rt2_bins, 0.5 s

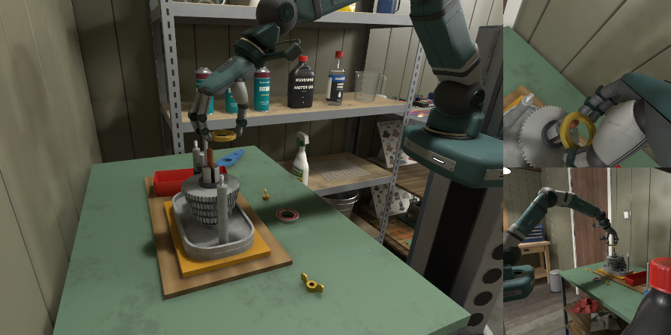R 705 204 1018, 0 0 -100, 96 28 0, 46, tips 15 16 124, 24 77 125, 7 77 125. Camera 716 764 1176, -11 -92 -38, -99 12 1

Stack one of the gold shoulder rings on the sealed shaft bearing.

0 48 98 90 128 129 126 173 127 129 128 128 128 128 128 128 128
